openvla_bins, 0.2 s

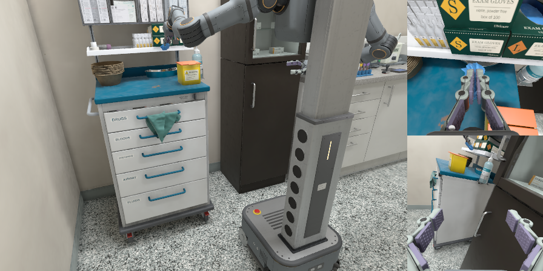R 513 -410 1513, -99 5 12, 6 -64 77, 106. L -209 -524 1407, -34 27 90, 89 -21 40, 2. Camera 1297, -3 -91 -41

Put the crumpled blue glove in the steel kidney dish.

128 128 128 128 128 128 255 115 159 143 135 134 134 1
